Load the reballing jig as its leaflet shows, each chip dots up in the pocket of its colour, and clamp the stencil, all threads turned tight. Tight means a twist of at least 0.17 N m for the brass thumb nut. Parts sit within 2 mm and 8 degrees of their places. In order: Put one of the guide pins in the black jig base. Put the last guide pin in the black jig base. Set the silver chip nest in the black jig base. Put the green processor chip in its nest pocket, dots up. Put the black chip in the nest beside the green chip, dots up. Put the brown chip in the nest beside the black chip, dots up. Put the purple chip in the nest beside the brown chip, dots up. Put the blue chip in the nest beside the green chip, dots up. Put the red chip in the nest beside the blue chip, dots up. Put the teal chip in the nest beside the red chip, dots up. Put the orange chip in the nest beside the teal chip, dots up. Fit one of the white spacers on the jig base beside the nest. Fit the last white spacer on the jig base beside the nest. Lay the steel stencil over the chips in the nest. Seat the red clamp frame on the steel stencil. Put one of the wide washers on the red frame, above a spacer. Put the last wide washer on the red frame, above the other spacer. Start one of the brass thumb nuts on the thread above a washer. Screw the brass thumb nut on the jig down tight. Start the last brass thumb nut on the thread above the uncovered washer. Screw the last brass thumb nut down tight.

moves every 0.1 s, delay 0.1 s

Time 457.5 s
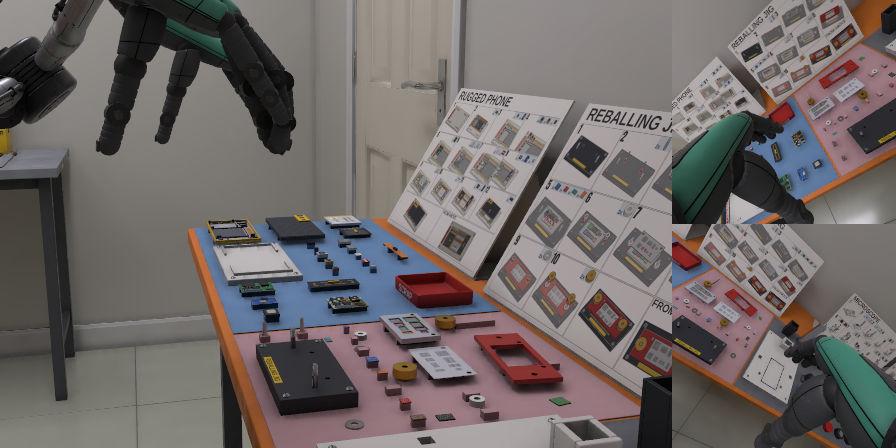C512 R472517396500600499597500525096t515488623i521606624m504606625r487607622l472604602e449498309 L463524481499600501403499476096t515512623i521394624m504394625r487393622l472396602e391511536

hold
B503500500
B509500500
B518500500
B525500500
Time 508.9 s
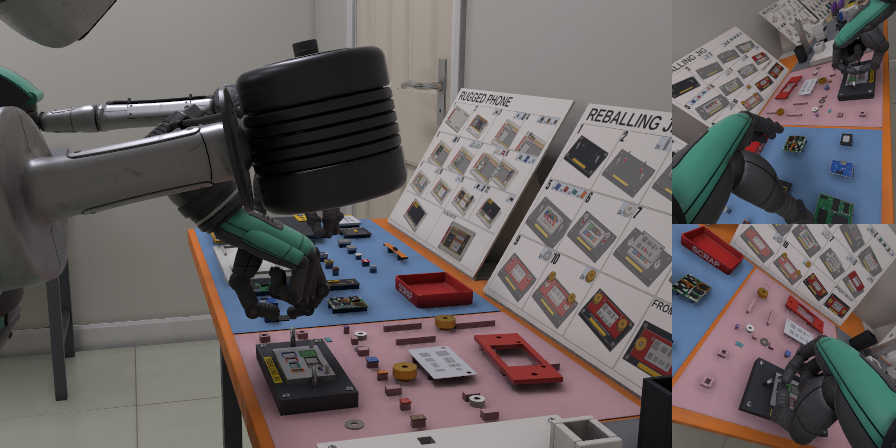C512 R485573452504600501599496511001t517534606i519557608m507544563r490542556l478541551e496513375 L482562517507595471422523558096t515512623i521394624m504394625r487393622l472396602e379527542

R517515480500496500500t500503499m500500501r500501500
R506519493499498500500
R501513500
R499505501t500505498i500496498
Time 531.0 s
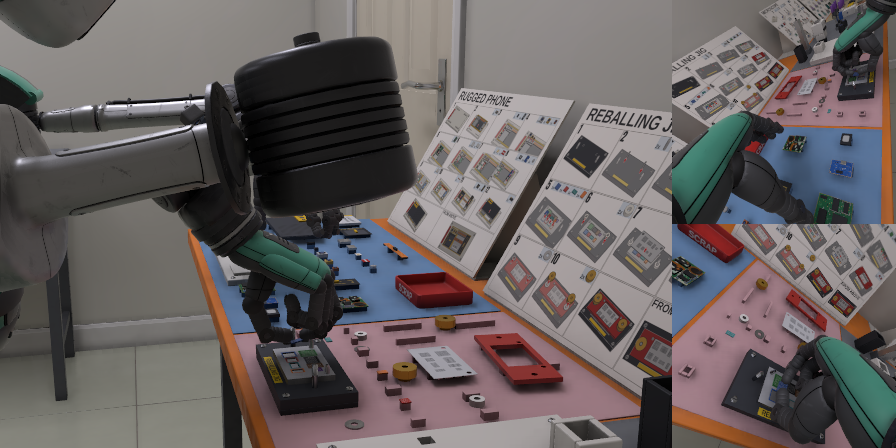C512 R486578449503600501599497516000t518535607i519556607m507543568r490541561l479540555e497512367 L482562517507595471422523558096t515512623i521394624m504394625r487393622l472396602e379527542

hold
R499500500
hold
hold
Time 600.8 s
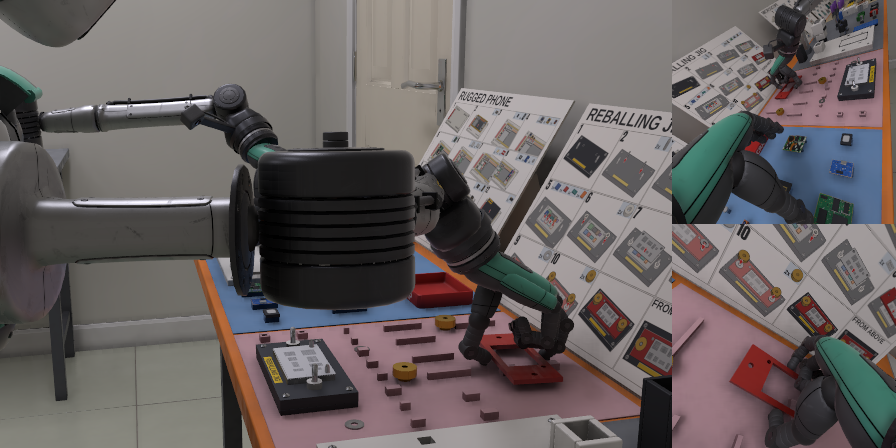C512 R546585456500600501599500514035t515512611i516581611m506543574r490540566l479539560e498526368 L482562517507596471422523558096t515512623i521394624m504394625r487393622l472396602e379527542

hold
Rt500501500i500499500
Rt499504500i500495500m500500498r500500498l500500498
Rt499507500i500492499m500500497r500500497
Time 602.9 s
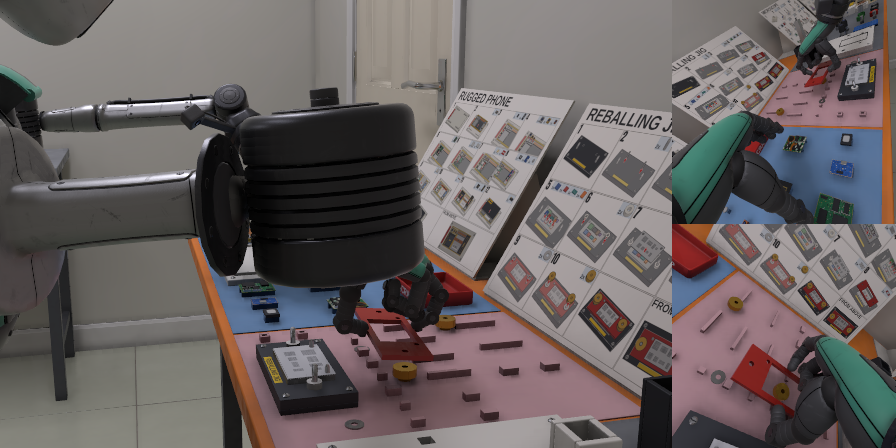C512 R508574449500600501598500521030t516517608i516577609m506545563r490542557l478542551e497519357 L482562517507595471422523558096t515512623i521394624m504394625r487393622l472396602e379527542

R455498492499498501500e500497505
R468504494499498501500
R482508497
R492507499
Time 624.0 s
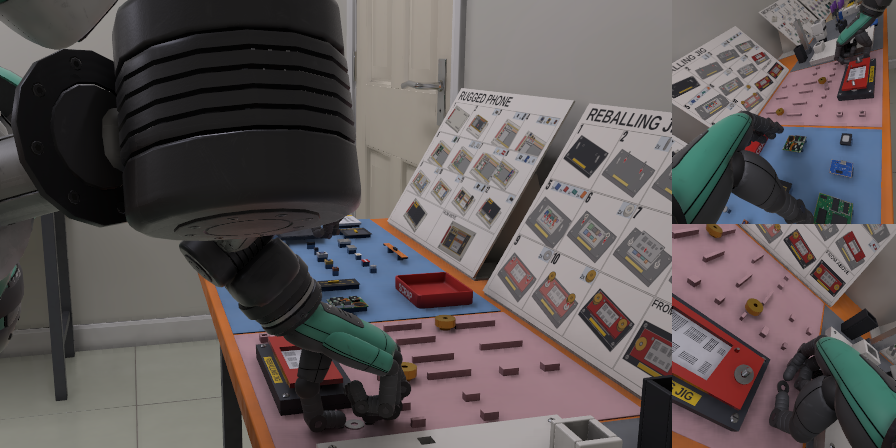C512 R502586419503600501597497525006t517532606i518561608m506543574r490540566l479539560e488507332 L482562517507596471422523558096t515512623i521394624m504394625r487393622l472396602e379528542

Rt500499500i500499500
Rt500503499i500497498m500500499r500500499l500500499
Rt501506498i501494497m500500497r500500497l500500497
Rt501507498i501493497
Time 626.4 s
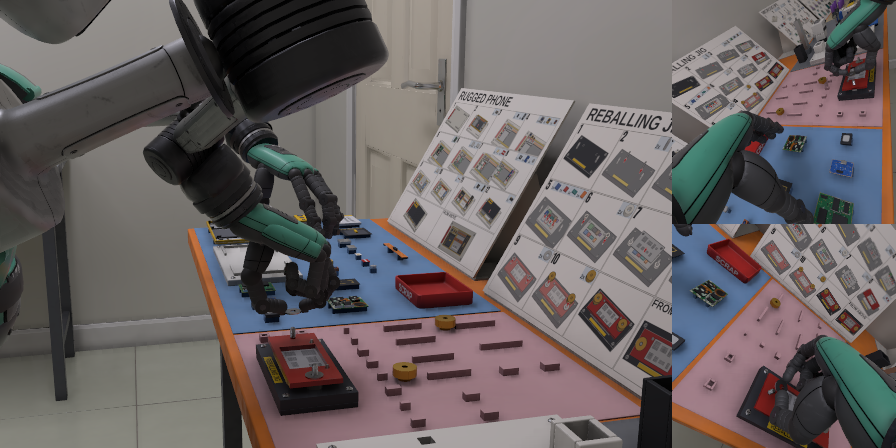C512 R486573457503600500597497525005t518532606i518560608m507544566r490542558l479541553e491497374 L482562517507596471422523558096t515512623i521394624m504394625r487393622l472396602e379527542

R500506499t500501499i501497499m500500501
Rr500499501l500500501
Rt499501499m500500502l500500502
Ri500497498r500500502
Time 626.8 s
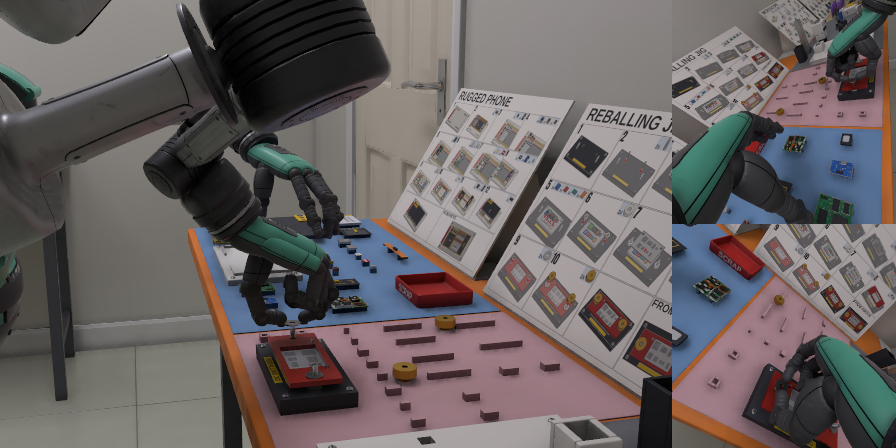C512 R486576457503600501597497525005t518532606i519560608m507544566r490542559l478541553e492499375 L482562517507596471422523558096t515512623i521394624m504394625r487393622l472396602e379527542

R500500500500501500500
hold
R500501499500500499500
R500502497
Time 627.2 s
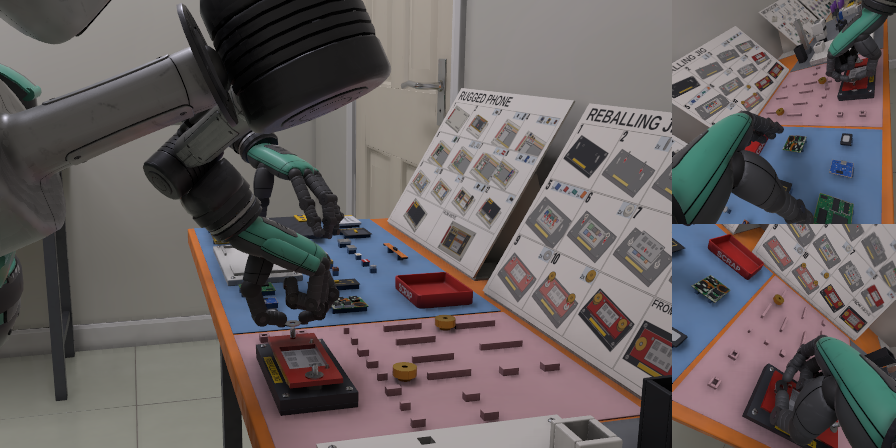C512 R486576457503600501597496524005t517532606i518560608m507544567r490542560l478541554e492499375 L482562517507596471422523558096t515512623i521394624m504394625r487393622l472396602e379527542

R500504497
R500507499
R500509500
R500508500
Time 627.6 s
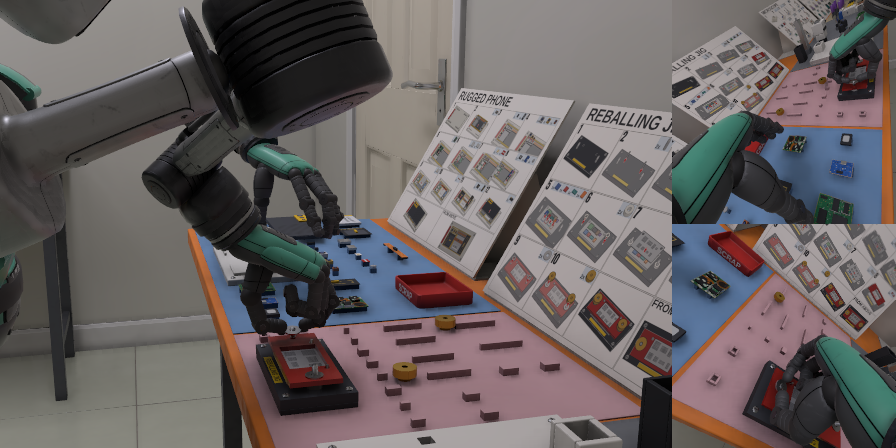C512 R486579456504600501597496524005t517532606i518560608m507544567r490542560l478541554e492500376 L482562517507596471422523558096t515512623i521394624m504394625r487393622l472396602e379527542

R500505500
hold
hold
hold
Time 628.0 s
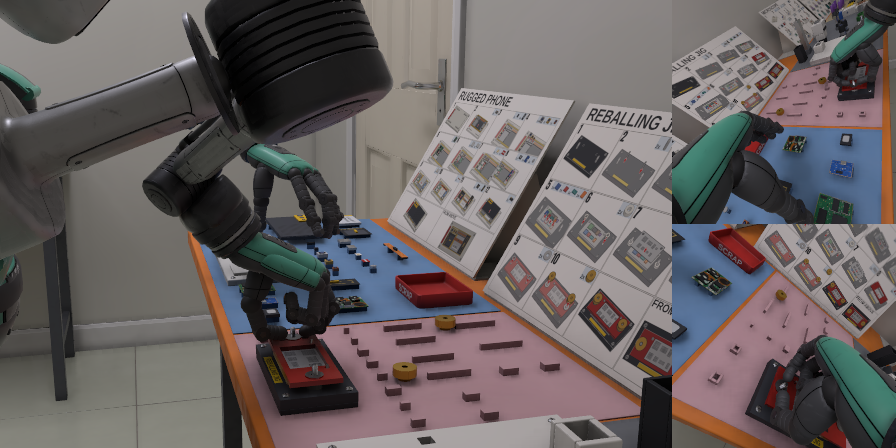C512 R486580456504600501597496524005t517533606i518560608m507544567r490542560l478541554e492501376 L482562517507596471422523558096t515512623i521394624m504394625r487393622l472396602e379527542

Ri500498500
Rt500500501i500499500
Rt500499500i500501500
Rt500498500i500502500
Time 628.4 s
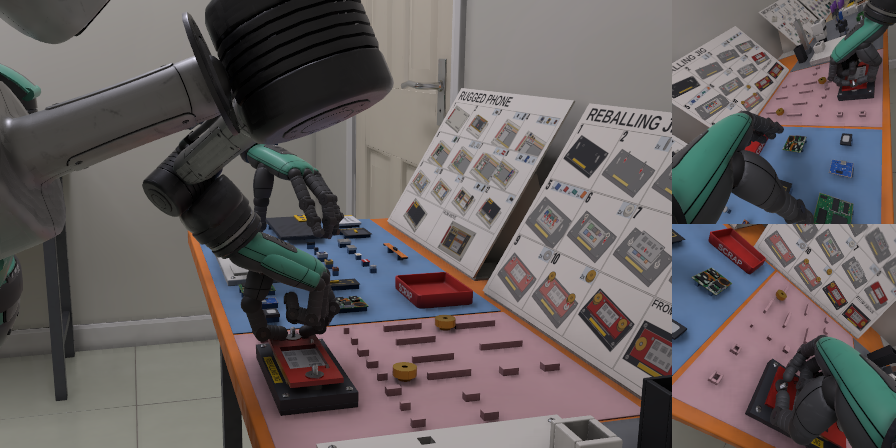C512 R486580456504600501597496524005t517533606i518560608m507544567r490542560l478541554e492501376 L482562517507596471422523558096t515512623i521394624m504394625r487393622l472396602e379527542

Rt500496501i500503500
Rt500495501i499504500
Rt500494501i499505501
Ri499505500
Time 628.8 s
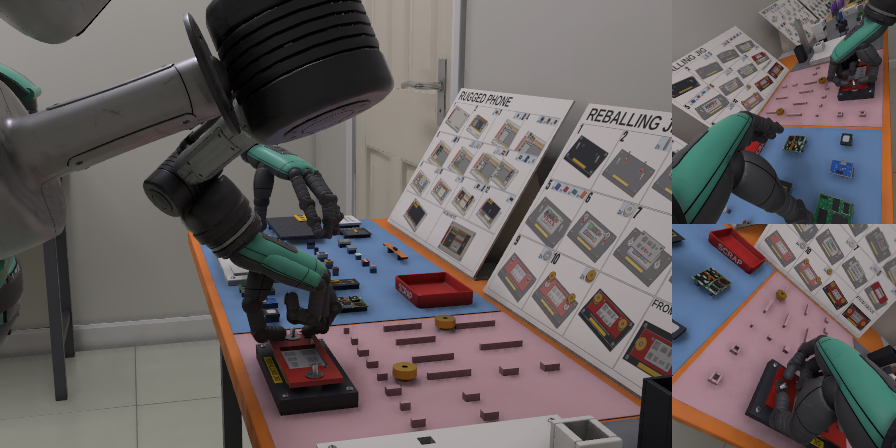C512 R486580457504600501597496524009t517530606i518563608m507544567r490542560l478541554e492501376 L482562517507596471422523558096t515512623i521394624m504394625r487393622l472396602e379527542

Rt500496501
Rt500497501
R501497499500496500500t501499501m500499507r500498506l501498505e500496495
R505489498500490500500t500501500i500497499e499492484
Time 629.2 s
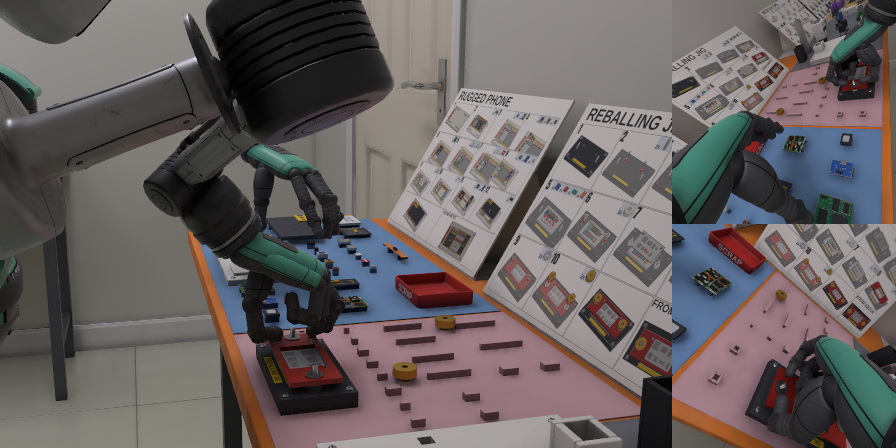C512 R486580457504600501597496525014t517527605i517567608m507544567r490542560l478541555e492501376 L482562517507596471422523558096t515512623i521394624m504394625r487393622l472396602e379527542

R511486495500482500500t501506498i501493497m500500503r500499502l501499502e501493469
R518491493500474500500t501511497i502489496m500500497r500500497l500500498e502498458
R523495491500468500500t500500501i499502501m500500501r500500501l500500501
R524499490500466500500i499505503r500500502l500500502
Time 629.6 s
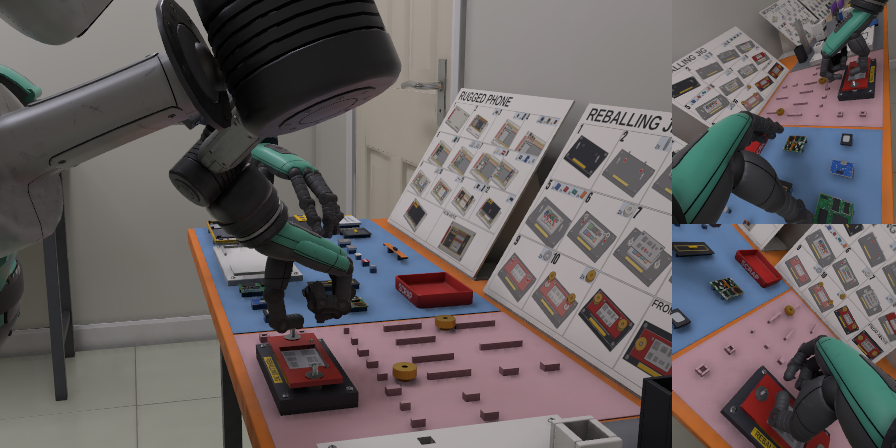C512 R492576454503600502585496553003t518533604i519559605m507543571r490540563l479539557e492499364 L482562517507595471422523558096t515512623i521394624m504394625r487393622l472396602e379527542

R524501491500466501500m500500502r500500502l500500502e498510456
R524502491500466501500m500500501r500500501e495508465
R524502491500467501500e498508475
R523502492501469500500e499511482
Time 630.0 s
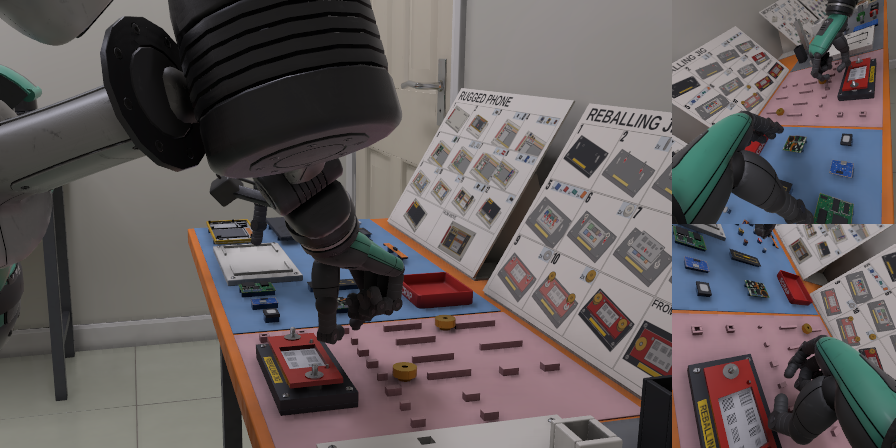C512 R502576450501600502548498587011t517528606i517566608m507543574r490540566l479539559e492502347 L482562517507595471422523558096t515512623i521394624m504394625r487393622l472396602e379527542

R522502493501471500500e503522488
R521503493500470500500e507537492
R521504492500469500500
R518508493500470500500
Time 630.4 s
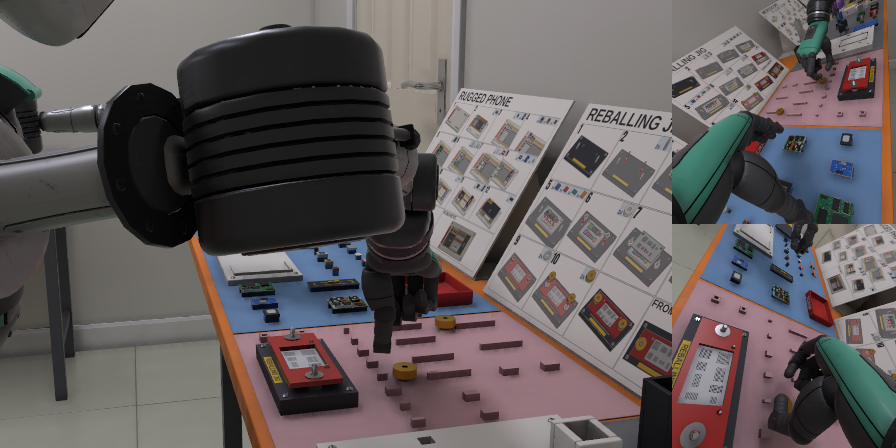C512 R511577448499600502506498600011t517528606i517566608m507543574r490540566l479539559e493512341 L482562517507596471422523558096t515512623i521394624m504394625r487393622l472396602e379527542

R512512495500474500500
R506509498500483500500
hold
hold
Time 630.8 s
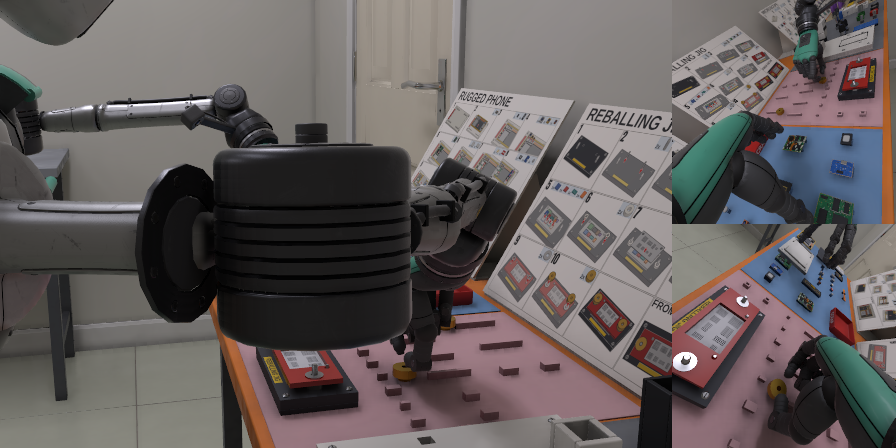C512 R516581446498600502476497597011t517528606i517566608m507543574r490540566l479539559e495523343 L482562517506596471422523558096t515512623i521394624m504394625r487393622l472396602e379527542

hold
R500501500t500498500i500502500
Rt500495500i500505499
R500501500
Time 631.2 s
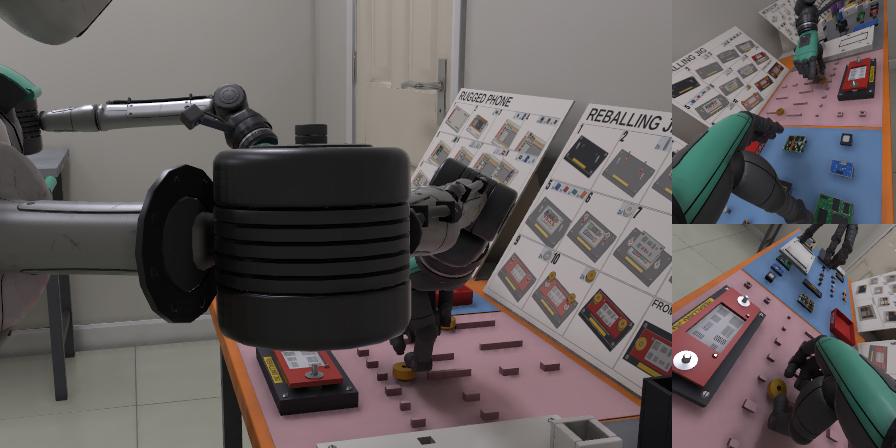C512 R516581446499600502476497597013t517527606i517567608m507543574r490540566l479539559e495523344 L482562517507596471422523558096t515512623i521394624m504394625r487393622l472396602e379527542

R499501500i499503500
R499504500
R500508500
R500509500
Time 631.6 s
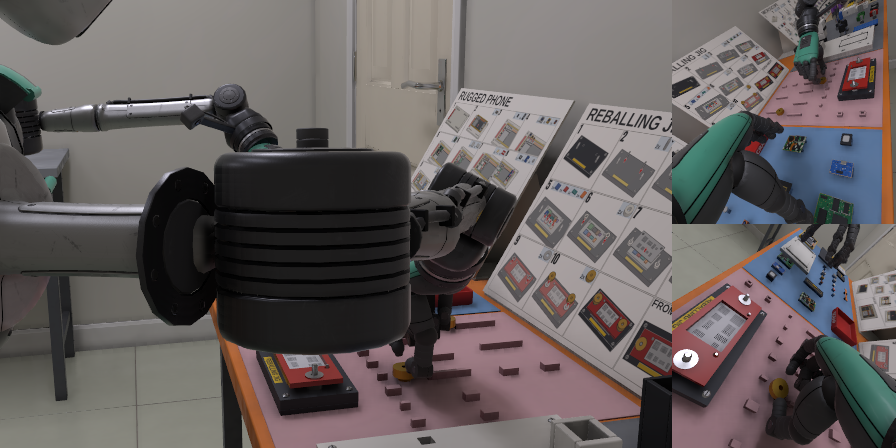C512 R515582446499600502476497597019t517523606i517571608m507543574r490540566l479539559e495524344 L482562517507596471422523558096t515512623i521394624m504394625r487393622l472396602e379527542

R500508500
R500505500
hold
hold
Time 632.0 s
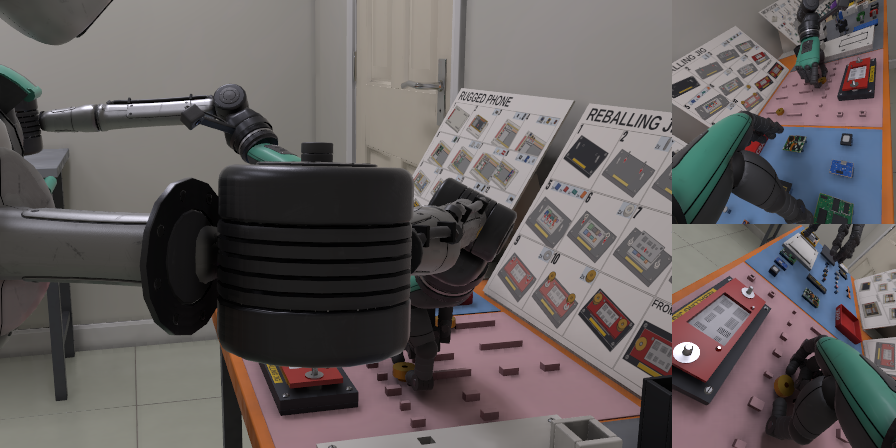C512 R516585446498600502476497597019t517523606i517571608m507543574r490540566l479539559e495525344 L482562517507596471422523558096t515512623i521394624m504394625r487393622l472396602e379527542

hold
Rt500505500i501495500
hold
Ri501495500
Ri500495500
Rt500497500i500499500
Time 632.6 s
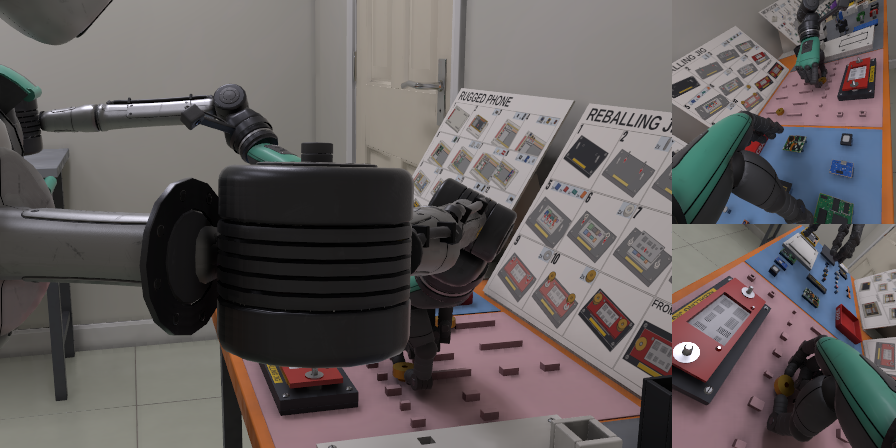C512 R516585446499600502476497597012t517528607i518566608m507543574r490540566l479539559e495525344 L482562517507596471422523558096t515512623i521394624m504394625r487393622l472396602e379527542

Rt500500499i500497499r500500499
Rt500504498i501495497m500500497r500500497l501501498
Rt500507497i501493496
Ri501494497m500500497r500500497l501501497
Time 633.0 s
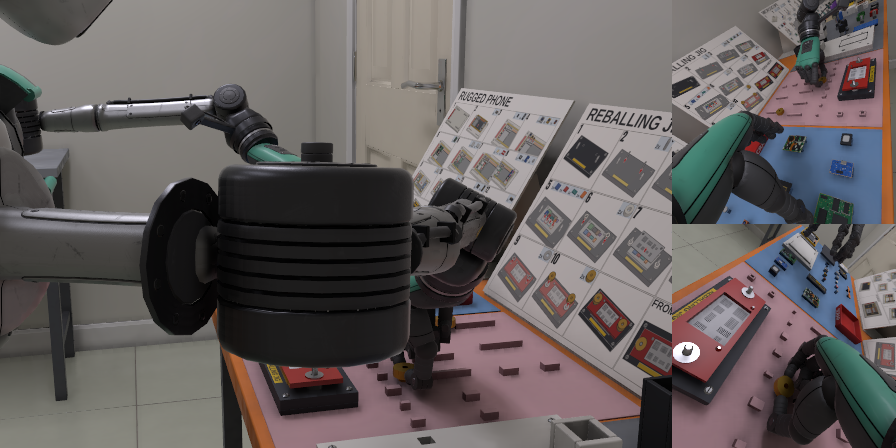C512 R516585446499600502476497597012t517527606i518564607m507543573r490540565l479539559e495525344 L482562517507596471422523558096t515512623i521394624m504394625r487393622l472396602e379527542

Rt501507498i501492498m500500497r500500497
Rm500500497r500500497l500500498
Rt501505499i501493498m500500497r500500497l500500498
Rt500502499i501495498m500500497r500500497l500500498
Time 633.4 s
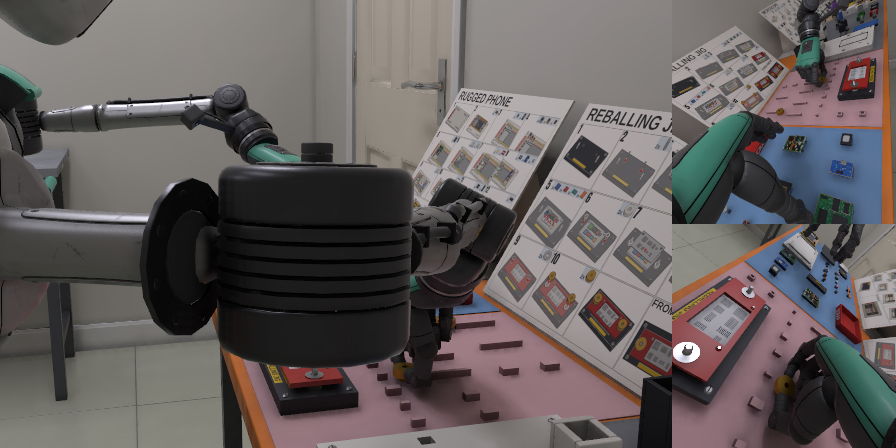C512 R516585446499600502476497597009t517529606i518563608m507543569r490540561l479540556e495525344 L482562517507596471422523558096t515512623i521394624m504394625r487393622l472396602e379527542

R499495500t500501499i501496498m500500497l500501498
R499487500r500501499l500501498
R493480496m500501498e498489494
R483478489m500501499r499502500e494485484
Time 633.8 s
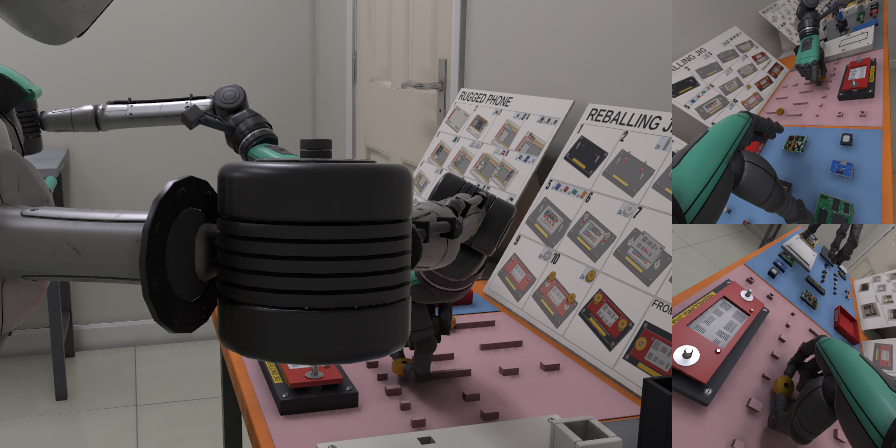C512 R515583446499600502476497597010t518529606i518564608m507543566r491540558l479541553e495524344 L482562517506596471422523558096t515512623i521394624m504394625r487393622l472396602e379527542

R472480482e490485474
R465483477t500502499r499501499
R463488477t500503499i501495498r500501499
R465491479t500504498i501494497m500501499r500501498l500501499
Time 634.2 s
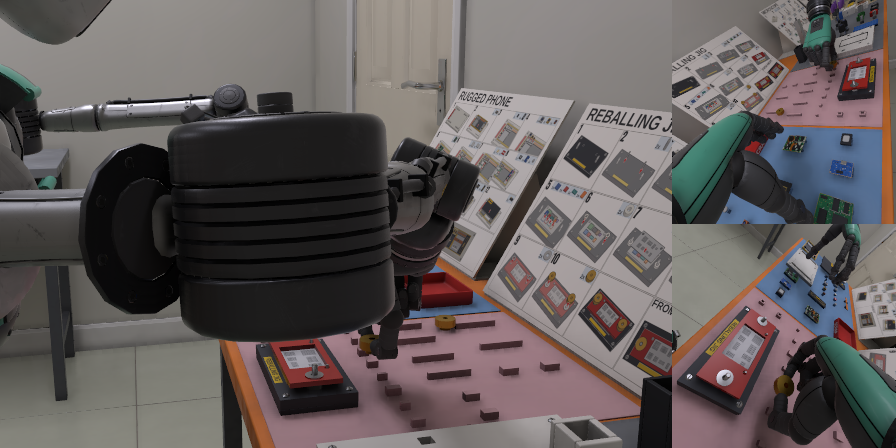C512 R505575439499600502476497597010t518529606i518564608m507544565r490542558l479541552e491519334 L482562517507595471422523558096t515512623i521394624m504394625r487393622l472396602e379527542

R472497483500500501500i501493497
R484504490t500505497
R493507495t500506497i501492496m500500499e497499495
hold
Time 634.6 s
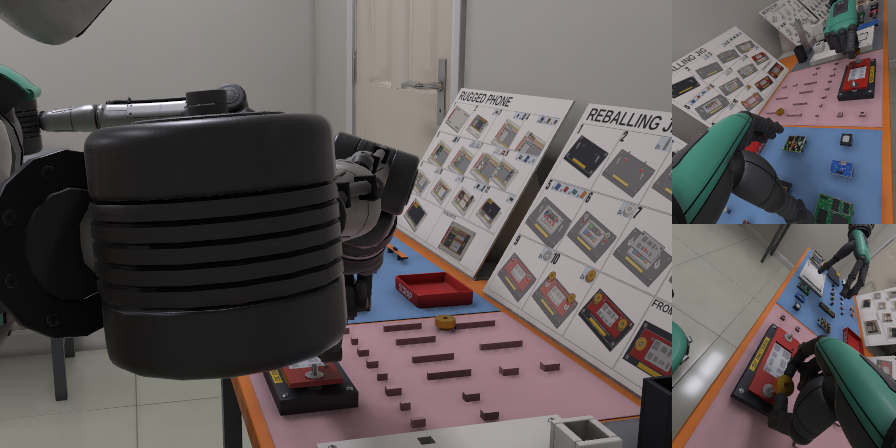C512 R493574432499600503476497597010t518529606i518564608m507545564r490543557l478542551e486518325 L482562517507595471422523558096t515512623i521394624m504394625r487393622l472396602e379527542

R499501500l500500499
Rr500501499
hold
R500499500
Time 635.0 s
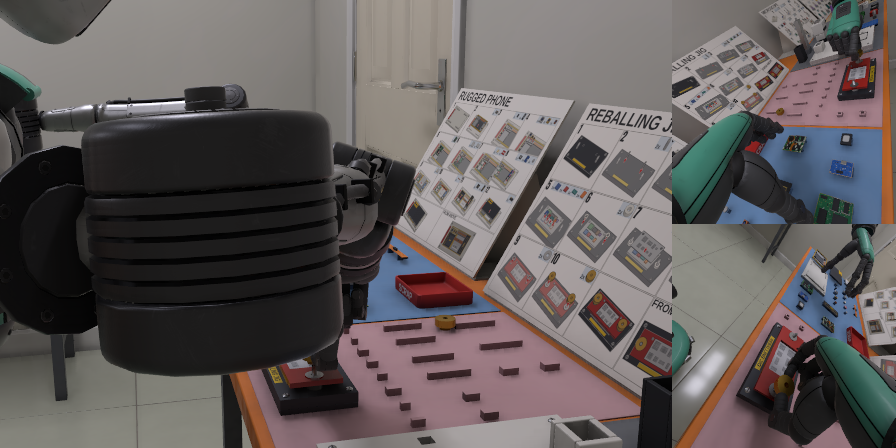C512 R493575432498600503476497597010t518530606i518564608m507545563r490543556l478542551e486518325 L482562517507596471422523558096t515512623i521394624m504394625r487393622l472396602e379527542

hold
R500500500
R500501500501500500500
R500503499
R500504499
R499505500
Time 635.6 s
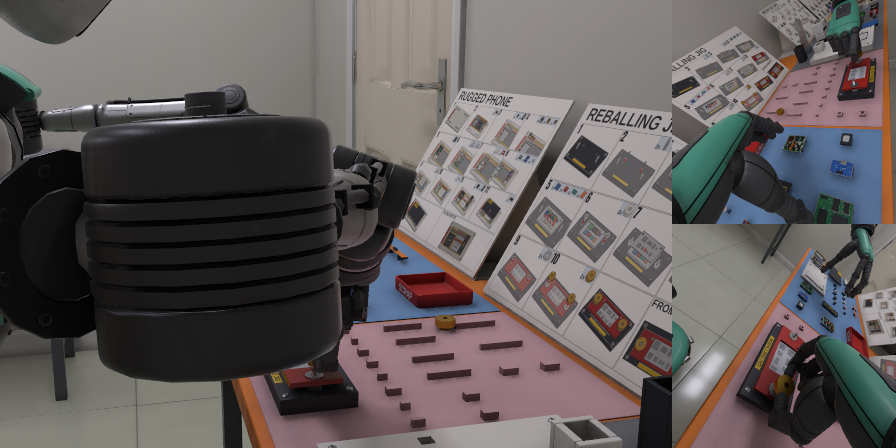C512 R493575432498600503476496597010t518530606i518564608m507545563r490543556l478542551e486519325 L482562517507596471422523558096t515512623i521394624m504394625r487393622l472396602e379527542

R499505500
hold
hold
R500501499500515500500e495488495
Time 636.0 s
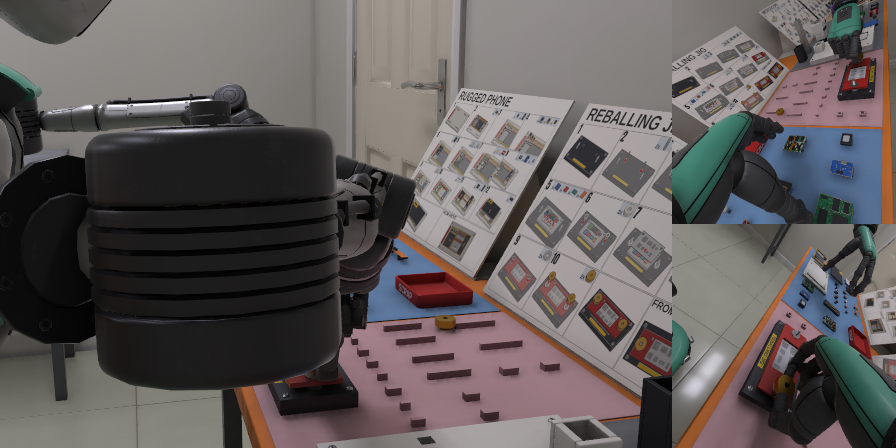C512 R493577432498600504476496597010t517530606i518564608m507545563r490543556l478542551e486519325 L482562517507596471422523558096t515512623i521394624m504394625r487393622l472396602e379527542

R500501499500531500500
R499500499500537500500
R499500498500537500500e496494497
R499500498500537500500e501507501
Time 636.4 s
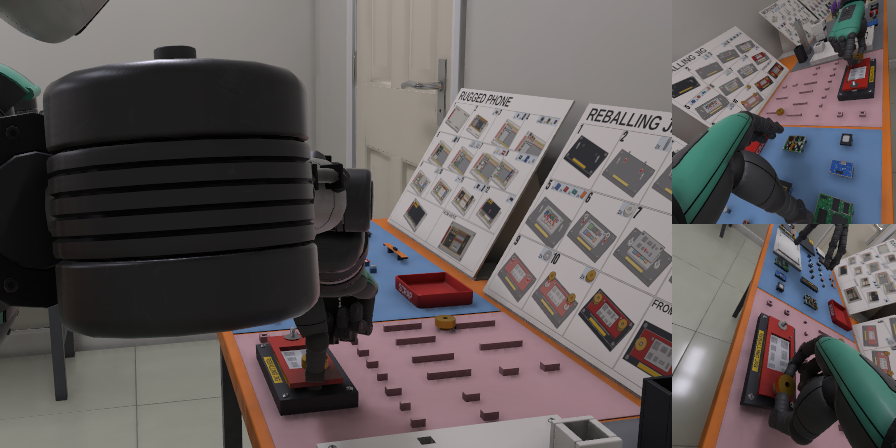C512 R493577431499600503518497598009t517530606i518564607m507545563r490543556l478542551e483513322 L482562517507595471422523558096t515512623i521394624m504394625r487393622l472396602e379527542

R499501499500538499500e507513507
R499500499500544499500
R499500499500550499500
R499500499499554500500e523495552
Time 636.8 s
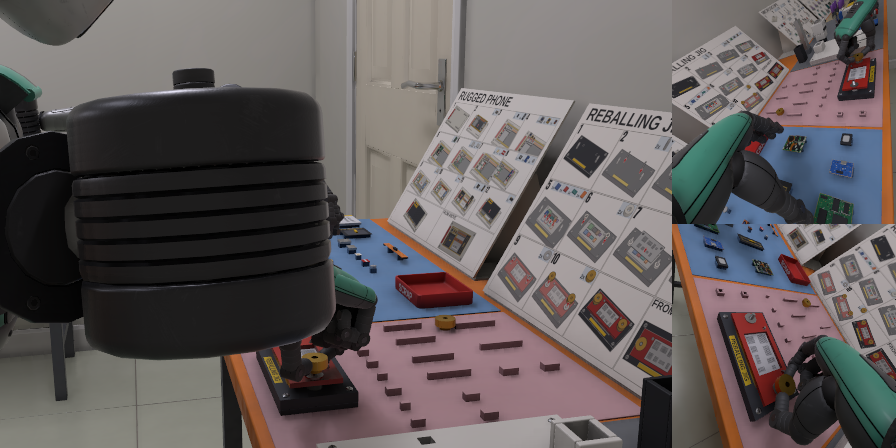C512 R492577431501600503571497571009t517530606i518564607m507545563r490543556l478542551e488516329 L482562517507596471422523558096t515512623i521394624m504394625r487393622l472396602e379527542

R499500500499553500500
R499500500499536499500
hold
R500500499499503499500
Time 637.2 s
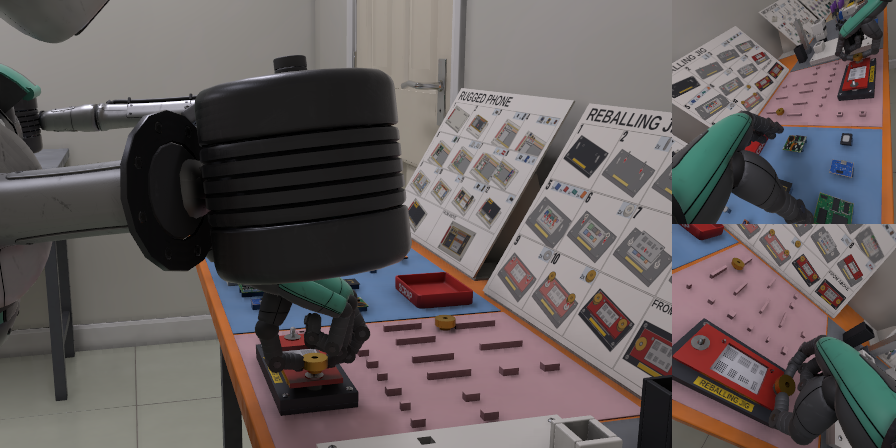C512 R492577431503600502598497519009t517530606i518564607m507545563r490543556l478542550e494515344 L482562517507596471422523558096t515512623i521394624m504394625r487393622l472396602e379527542

hold
hold
hold
hold
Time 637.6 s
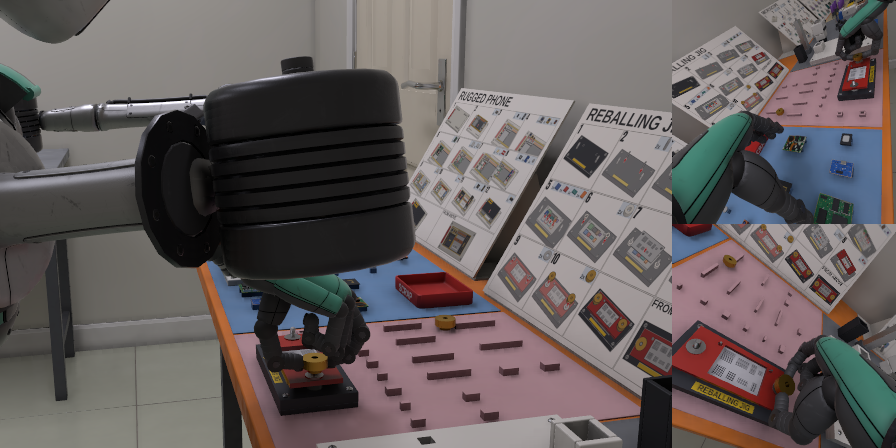C512 R492577431504600501599496516009t517530606i518564607m507545563r490543556l478542551e495515346 L482562517507596471422523558096t515512623i521394624m504394625r487393622l472396602e379527542

R500500501500500503500t501502499i501495498
R501500502500500505500t500501500i500499500
R500500502500503503500t500499500i500501500
R499500501500506501500t500498500i500502500
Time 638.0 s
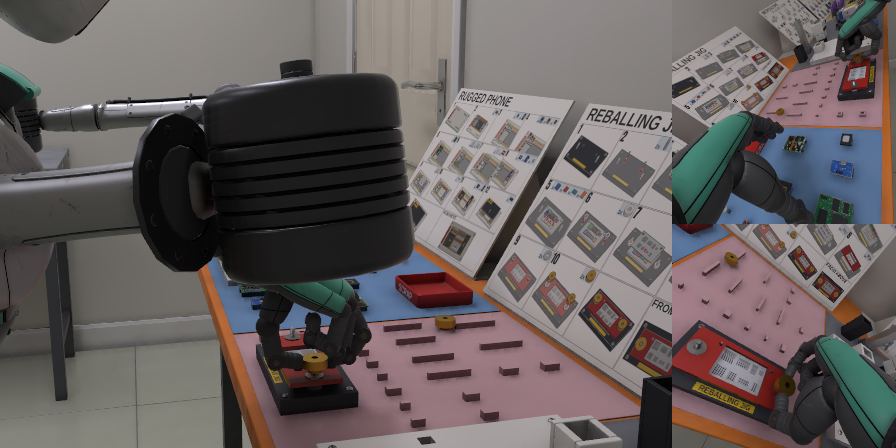C512 R492577431499600501599500516010t517529606i518564607m507545563r490543556l478542551e495516345 L482562517507596471422523558096t515512623i521394624m504394625r487393622l472396602e379527542

R498499501500508500500t500497500i500502500
R497497500500508500500t500497501i500502500e501494511
R496496500500508500500t500492501i499508500m500499504r500499502l500499501
R496495501500508500500t499488502i498514500m500500506r500498506l501498505
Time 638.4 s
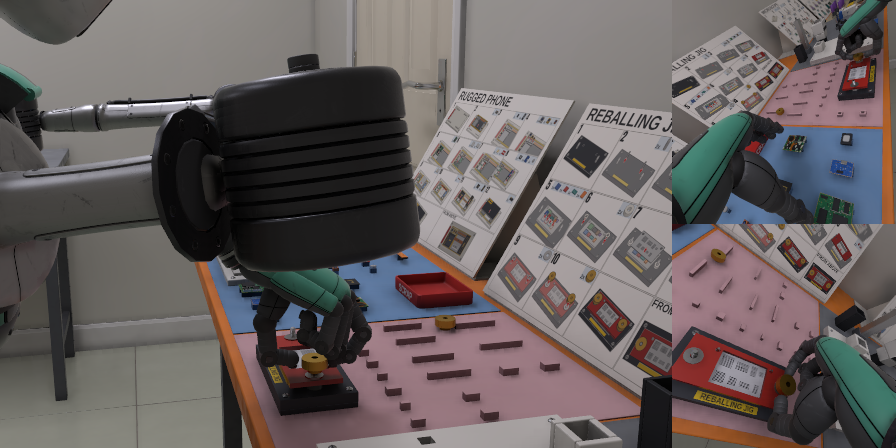C512 R491577431499600501600501505015t517526607i517568608m507545563r490543556l478542551e495515349 L482562517506596471422523558096t515512623i521394624m504394625r487393622l472396602e379527542

R496494501499508500500t497486508i497521508m500500506r500499504l500498504
R497494501499508500500t498486514i498518517m499500506r500498506l501499506
R497495501500508500500t500485515i500511515m499499505r500499505
R497495501500508500500t501488509m500499504l501499504e500492510
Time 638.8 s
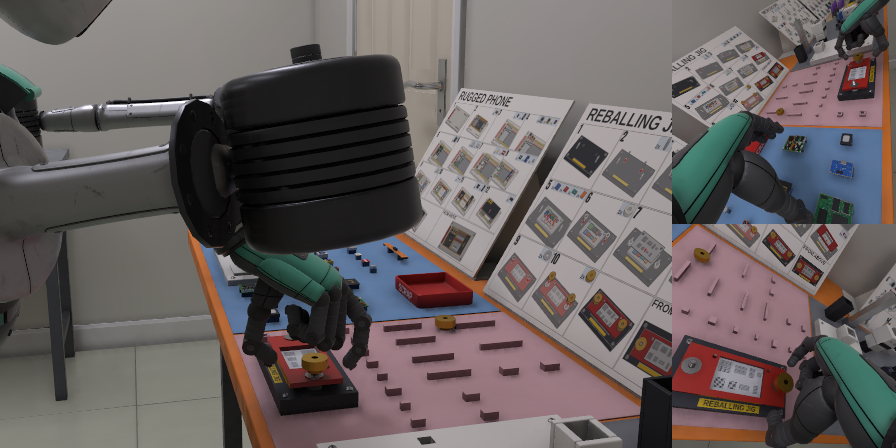C512 R490574432499600501600501491047t515507621i514593623m506544572r490541563l479540557e496514354 L482562517507596471422523558096t515512623i521394624m504394625r487393622l472396602e379527542

R497496501500508500500t502494504i501501502l500500502e499488510
R497496502500508500500t501498501i500502501m500500501r500500501e498488512
R496498502500508500500t499499500l500500501e499491511
R495499501500508500500e499491510
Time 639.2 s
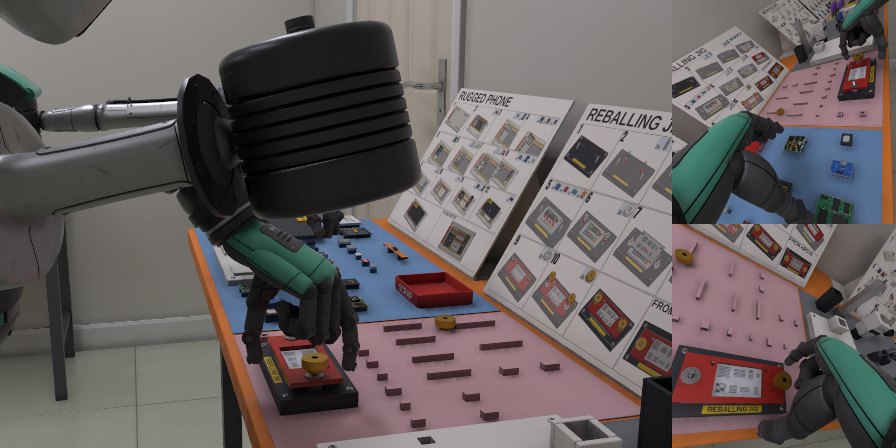C512 R489573432500600501598501480053t516501625i515594625m506543574r490541565l478539559e496510358 L482562517507596471422523558096t515512623i521394624m504394625r487393622l472396602e379527542

R487500499e497487511
R480499497t500499500e495483511
R480499496e495484508
R485500497e496487506
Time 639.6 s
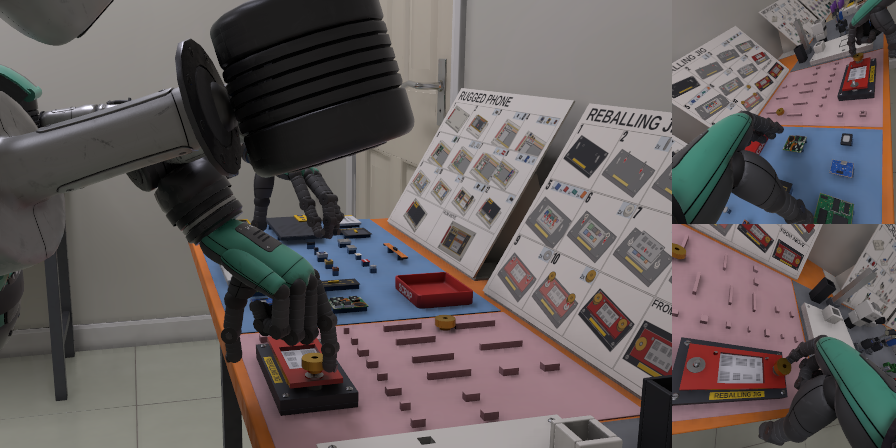C512 R483573432500600501597500475057t515500624i515599625m506544574r490541566l478539560e495505363 L482562517506596471422523558096t515512623i521394624m504394625r487393622l472396602e379527542

R487499502i500493501e497490509
R489500507i501491501e497492512
R492499511i502490502e495489514
R496500514i505490502e496491513
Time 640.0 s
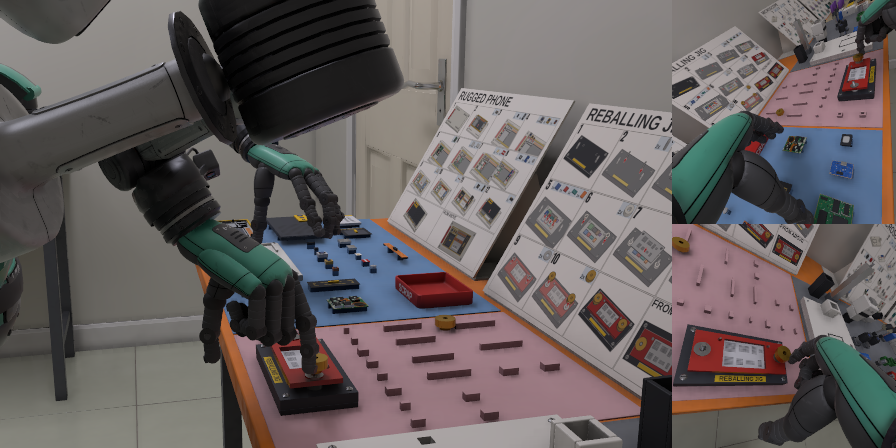C512 R478573432500600500597500474055t515499624i511596624m506544574r490541566l478539560e492499368 L482562517507596471422523558096t515512623i521394624m504394625r487393622l472396602e379527542

R502500516e498496510
R508500516
R511500509i503502500
R511500503i502504500
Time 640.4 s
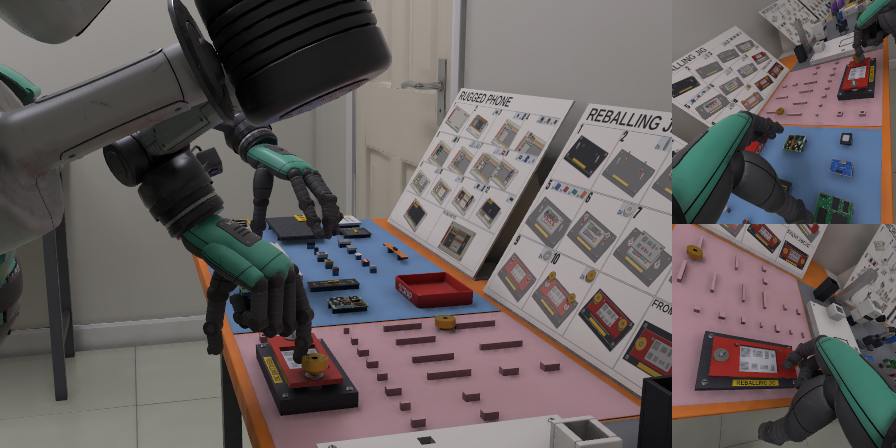C512 R480573438500600500597500475052t515499624i517588626m506544574r490541566l478539560e492498371 L482562518506595471422523558096t515512623i521394624m504394625r487393622l472396602e379527542

R510500497i500505500
R508500493i499505500
R505500490
R503500488i497506499
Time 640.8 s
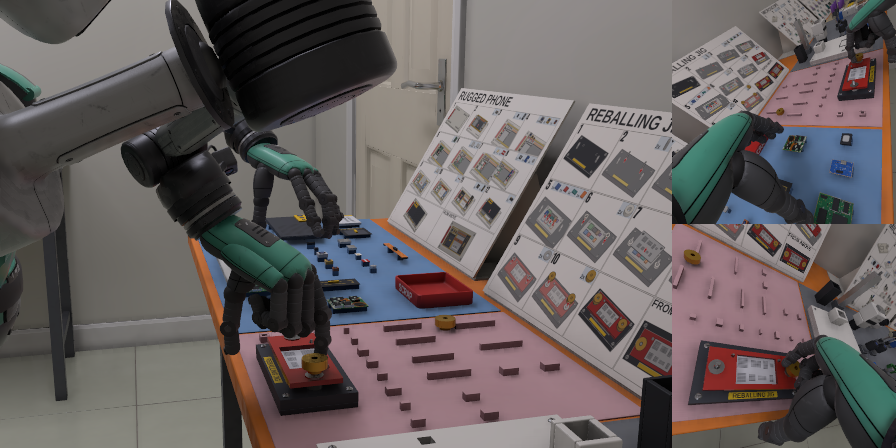C512 R483573437500600501597501476053t515499624i519591626m506544574r490541566l478539560e492498369 L482562518507595471422523558096t515512623i521394624m504394625r487393622l472396602e379527542

R498499487i496504499
R493499488
R489499491
R488500496i497494500
